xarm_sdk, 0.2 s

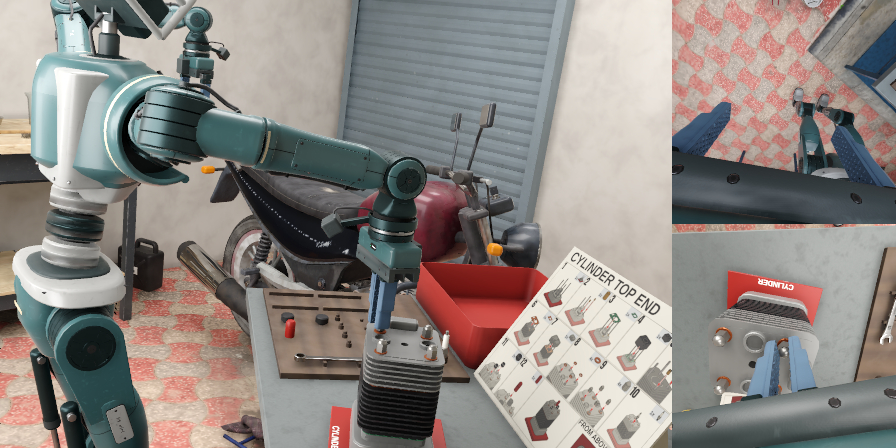R 234 -614 205, 0 0 -100, 23 97 0, 12. L 356 348 370, 0 0 -100, 0 -100 0, 110. Base. Camera -396 -1345 592, 57 78 -26, 82 -56 12
right.set_servo_cartesian([234.3, -613.9, 205.0, -179.8, 0.2, 166.9])
right.set_gripper_position(94)
left.set_servo_cartesian([356.2, 348.1, 370.5, 180.0, 0.0, 0.1])
left.set_gripper_position(850)
base.move(0.0, 0.0, 0.0)

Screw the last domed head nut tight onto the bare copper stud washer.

right.set_servo_cartesian([234.6, -611.7, 205.0, -179.8, 0.2, 139.9])
right.set_gripper_position(2)
left.set_servo_cartesian([356.2, 348.2, 370.7, 180.0, 0.0, 0.1])
base.move(-0.1, -0.1, 0.0)
